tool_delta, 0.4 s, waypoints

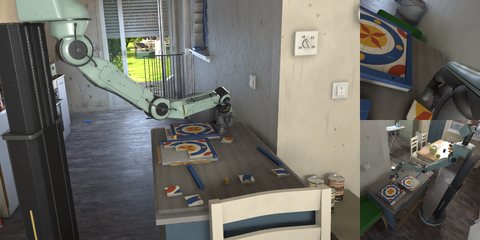R 203 556 1642, -1 100 -1, 32 1 95, 36, tips 20 18 138, 20 95 139, 8 52 90, -14 48 80. Base. Camera 617, -1 27 96, 100 5 0

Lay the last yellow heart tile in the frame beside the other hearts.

R482516510499499504499t499500500m500500500r500500499 B500500500
